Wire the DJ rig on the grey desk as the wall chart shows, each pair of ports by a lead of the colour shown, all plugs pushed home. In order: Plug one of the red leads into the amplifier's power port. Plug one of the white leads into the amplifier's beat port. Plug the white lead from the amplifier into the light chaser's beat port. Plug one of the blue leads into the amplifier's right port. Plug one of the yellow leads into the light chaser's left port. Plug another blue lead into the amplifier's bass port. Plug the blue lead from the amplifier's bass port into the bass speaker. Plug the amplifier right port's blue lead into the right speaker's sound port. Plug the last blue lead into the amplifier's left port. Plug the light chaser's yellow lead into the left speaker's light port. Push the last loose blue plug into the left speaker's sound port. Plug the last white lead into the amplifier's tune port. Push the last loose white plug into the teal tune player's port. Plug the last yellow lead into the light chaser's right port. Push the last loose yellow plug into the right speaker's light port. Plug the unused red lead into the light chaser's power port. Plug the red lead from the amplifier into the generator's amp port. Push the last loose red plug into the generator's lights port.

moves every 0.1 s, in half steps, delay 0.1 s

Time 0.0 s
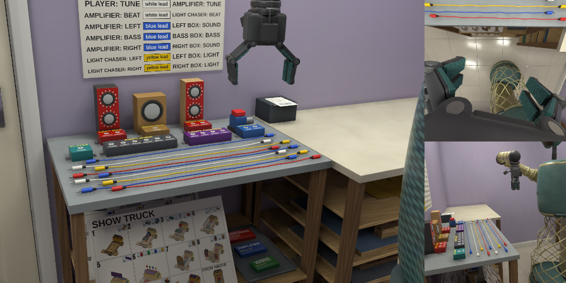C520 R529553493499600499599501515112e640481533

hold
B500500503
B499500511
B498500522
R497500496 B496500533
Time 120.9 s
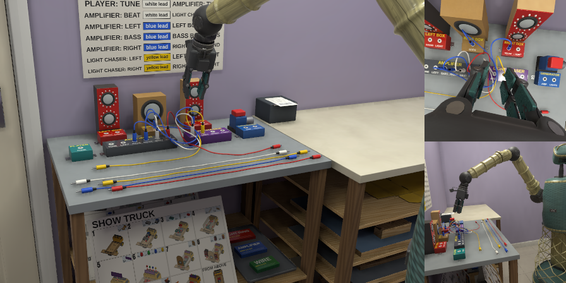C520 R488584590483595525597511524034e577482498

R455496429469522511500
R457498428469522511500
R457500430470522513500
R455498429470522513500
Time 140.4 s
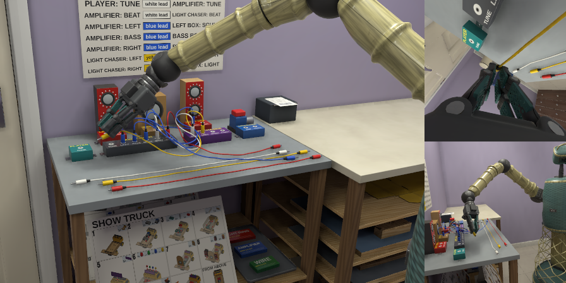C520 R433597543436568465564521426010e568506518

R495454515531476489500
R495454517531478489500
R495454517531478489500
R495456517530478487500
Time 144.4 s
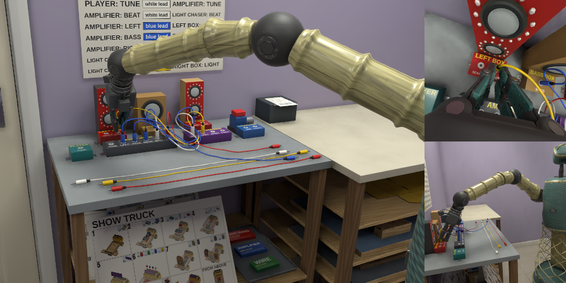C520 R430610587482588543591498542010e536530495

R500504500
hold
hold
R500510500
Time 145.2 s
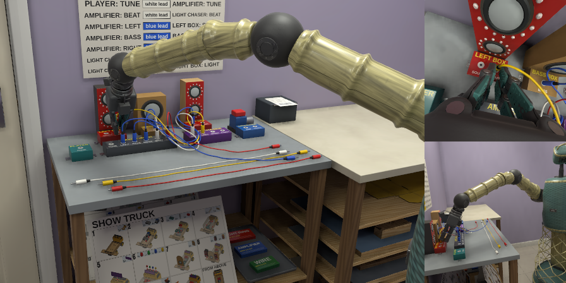C520 R430612587481588545591498542010e536531494

R500524500
R500514500
R500506500
R500504500
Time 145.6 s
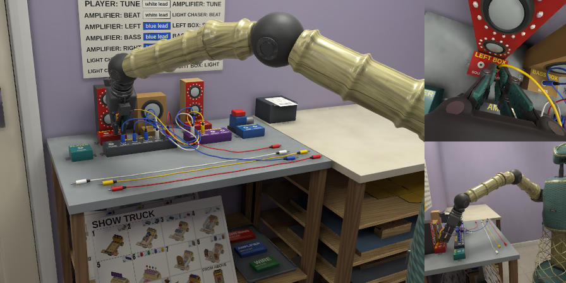C520 R430612587481588545591498542010e536531494

hold
hold
R500500498
R498494498
R498488498
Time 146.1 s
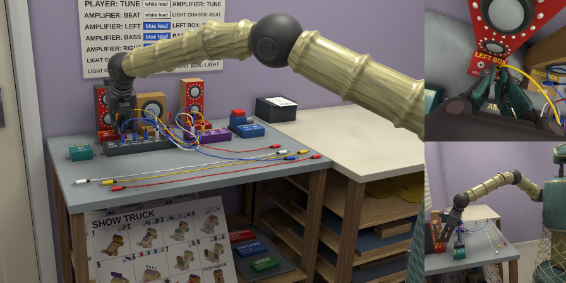C520 R430612587482588544591498542010e536531494

R500484498
hold
R500492498
hold
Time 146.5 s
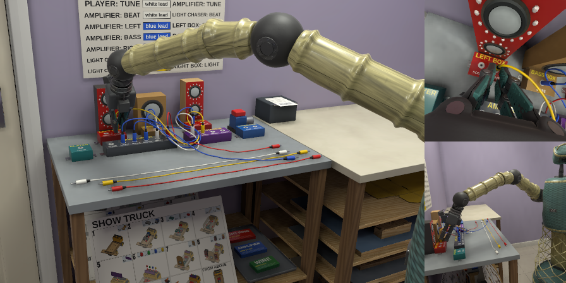C520 R430610587482588543591498542010e536530494

R500502502
hold
hold
hold
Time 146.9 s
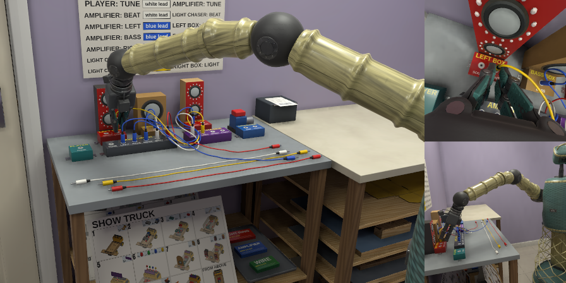C520 R430610587482588543591498542010e536530494

R502510500
R502522500
R500528500
R500530500
hold
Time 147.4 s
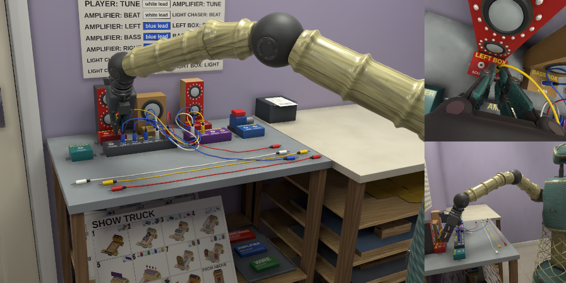C520 R430612587481588544591498542010e536531494

hold
R498514498
R498506498
hold
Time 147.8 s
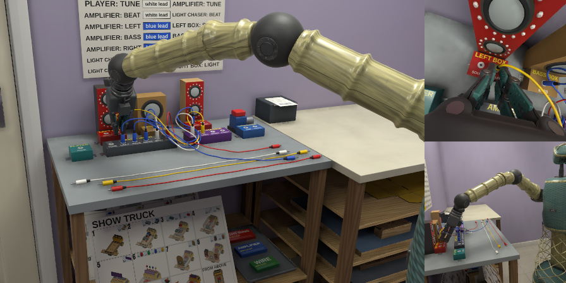C520 R430612587481587545591498542010e536531494

R500504498
hold
hold
R500498498498500502500
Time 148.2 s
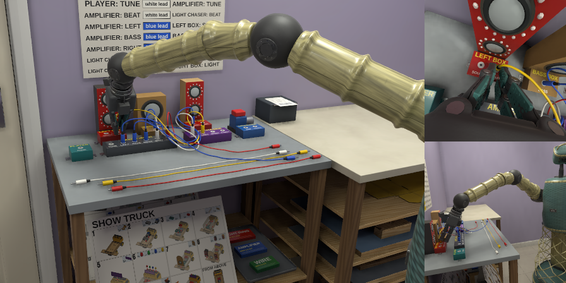C520 R430612587482588544591498542010e536531494

R500492498
R500488500497500505500
R500486500497500505500
hold
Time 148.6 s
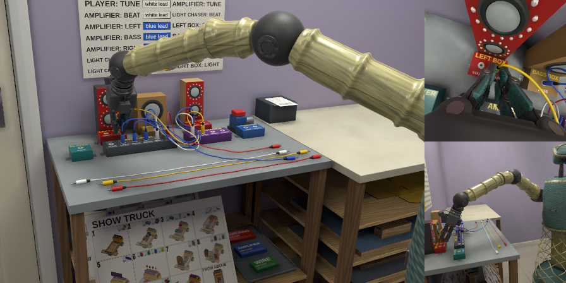C520 R430611587480589542591501541010e537530495

R500494498
R502500500
hold
hold
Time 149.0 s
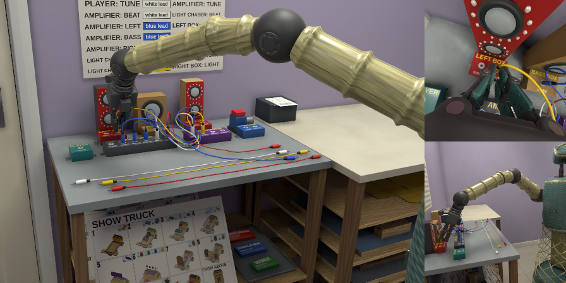C520 R431610587479588542591502542010e538529495

R500500502
R502502502
R502504502
R502506502
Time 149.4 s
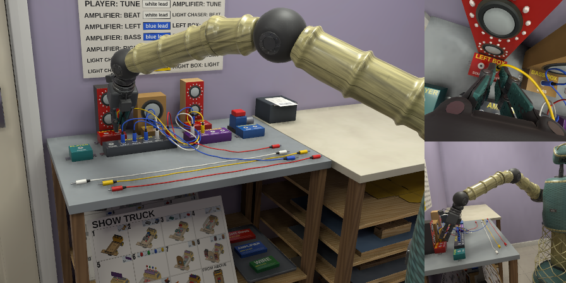C520 R431610587479588542591502542010e538528495

hold
hold
hold
hold
R502512502
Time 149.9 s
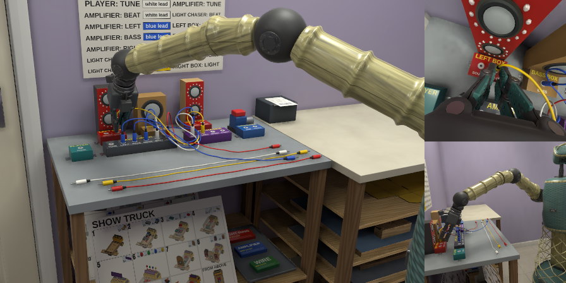C520 R431610587479588542591502542010e538528495

R502520502
R502526502
R502528502
R502526500
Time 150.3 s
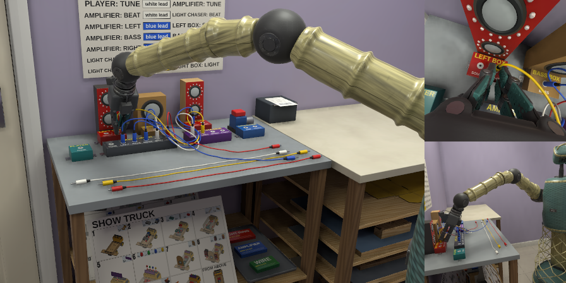C520 R431612588478588543591502542010e537529495

R500522498
R500514498
R500504500
R500498500
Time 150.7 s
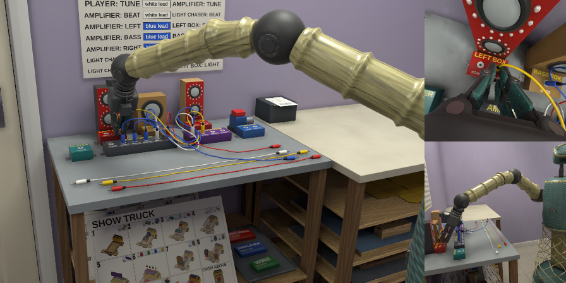C520 R431613587479588543591501542010e537529495

R500498500
hold
hold
R500498500500500500513
hold
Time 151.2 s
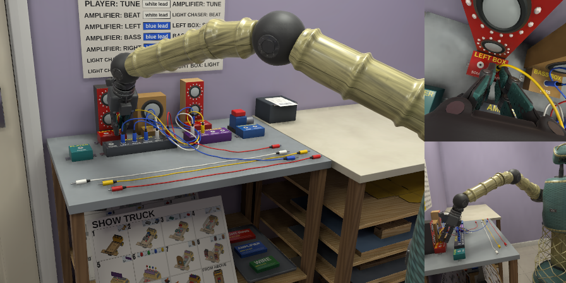C520 R431613587480589542591501542010e537530495

hold
hold
R503490493
R507470485
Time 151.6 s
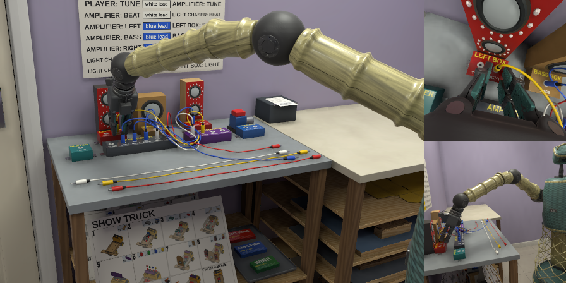C520 R431613587480589542591501542024e537530496

R514446475
R519428466
R524416461497498496500
R531412458494492487500
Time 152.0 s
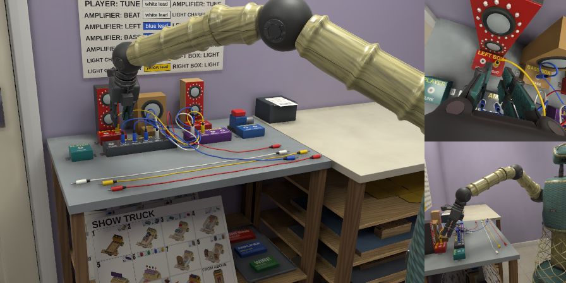C520 R433603583479588542591502542024e540520491

R546422464490486479511
R567444474487482472500
R580468482486480468500
R587484485484480468500
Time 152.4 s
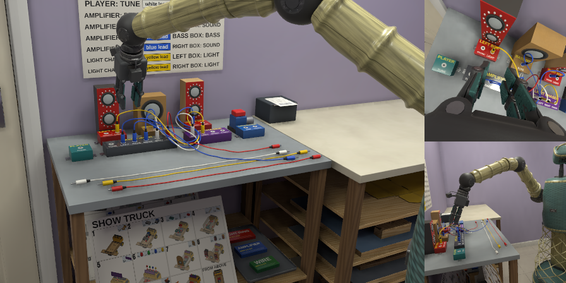C520 R443586575487593535586493551035e547506488

R589494485484480468500
R591496488484478468500
R589498489484478468500
R589498487486480468500
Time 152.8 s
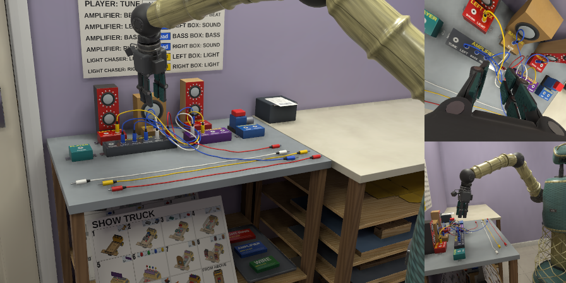C520 R462584572504597525573480565035e555498490

R589498489486480468500e531478513
R589498489484480468500
R589498489484480468500
R587498487486480468500
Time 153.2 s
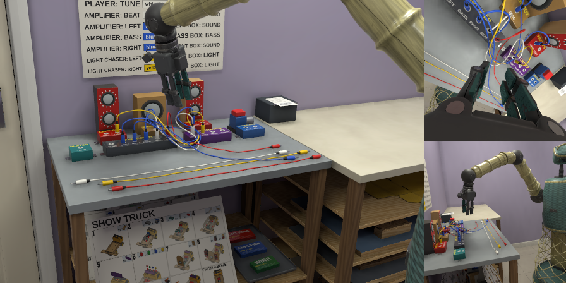C520 R481583569522596517557473578035e562492492

R585498485486480468500
R585498487484480468500
R585500489484480468500
R585500487486480468500
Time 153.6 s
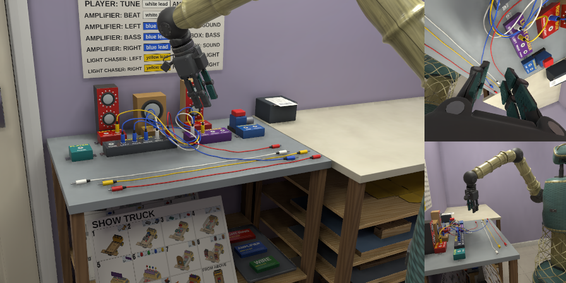C520 R500583566541590513537471588035e567487491

R585500485486480468500
R581498486486480468500
R581500488486480468500
R583502488484478468500
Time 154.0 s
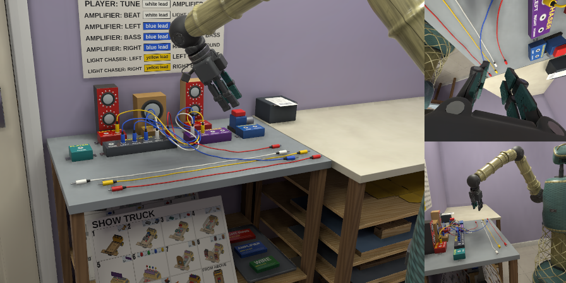C520 R518582563558580512516474595035e570483490

R583508488484480468500
R579518486486480468500e504496499
R567536488486480468500
R555556490486478468500
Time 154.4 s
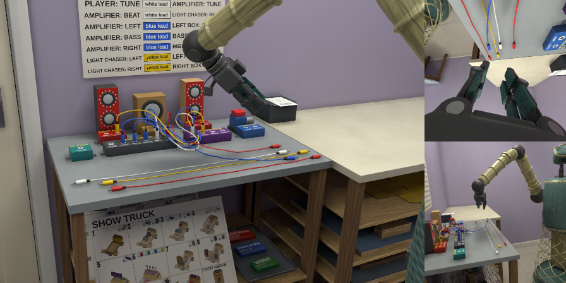C520 R536584561573567515496483598035e573481488

R548570494486480468500
R546572494487480470500
R541570493488484476500
R535562492493490485500e478528516
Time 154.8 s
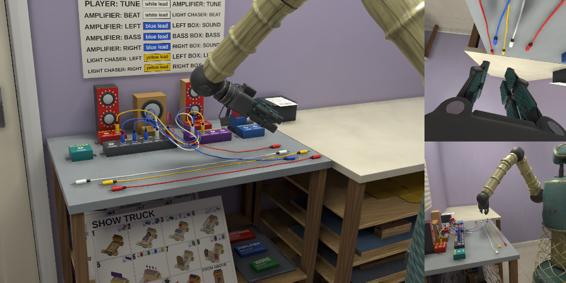C520 R547598559584550521478496597035e566486489

R527552493497494492500
R519540495
R511524496
R504508497
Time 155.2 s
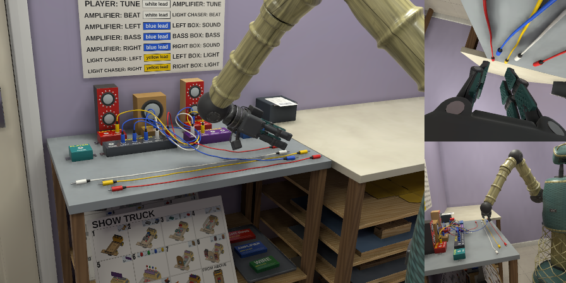C520 R554610558586545524472501596035e562492492

hold
hold
R511514502500500500486
R523526504500498500500
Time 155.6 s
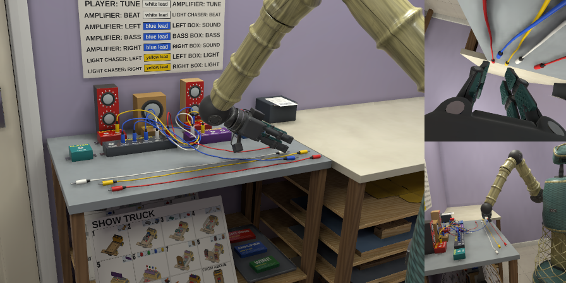C520 R554611558586545524472501596035e562492492

R525528504
R521522503
R512518500
R504516499
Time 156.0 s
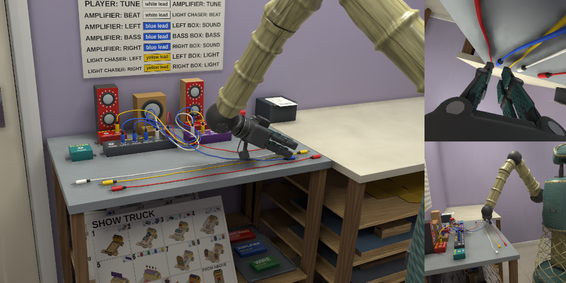C520 R559617558586545525472501596021e562494494

R500512500
R500508500
R502506500
R502508500500500500479
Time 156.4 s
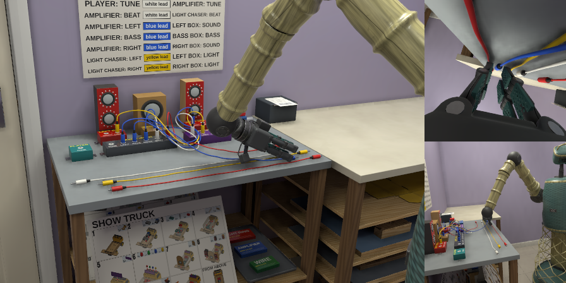C520 R559619558586545525472501596020e560495495

hold
hold
hold
hold
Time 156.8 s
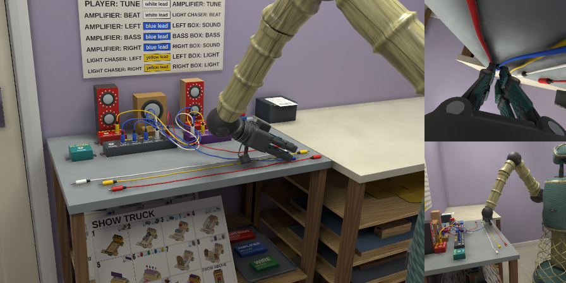C520 R560619558586544525472502596011e560496495

R501506504
hold
R498506502
R501506504
